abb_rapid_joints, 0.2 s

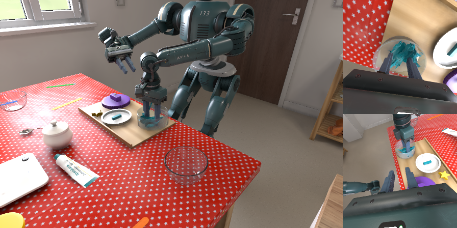R joints 55 34 -46 93 -84 68 -40, 518 -45 910, 10 82 -57, 99 -13 -1, 30. L joints 87 23 -99 61 92 -79 -134, 590 169 790, 1 1 -100, 15 -99 0, 38. Torso joints 295. Base. Camera 1056 683 1196, -65 -58 -50, -67 74 0
T_ROB_R: MoveAbsJ [54.8,34.2,-45.8,93.3,-84.0,67.9,-40.4], vmax, fine, tool0;
T_ROB_R: g_MoveTo 30.0;
T_ROB_L: MoveAbsJ [87.0,23.1,-99.2,60.9,92.1,-79.4,-133.8], vmax, fine, tool0;
T_ROB_L: g_MoveTo 38.3;
Set_torso [294.7];
Set_base [0.0,0.0,0.0];

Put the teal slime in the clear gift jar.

T_ROB_L: MoveAbsJ [87.7,23.3,-98.9,61.3,92.2,-80.1,-133.6], vmax, fine, tool0;
Set_base [0.1,0.0,0.0];
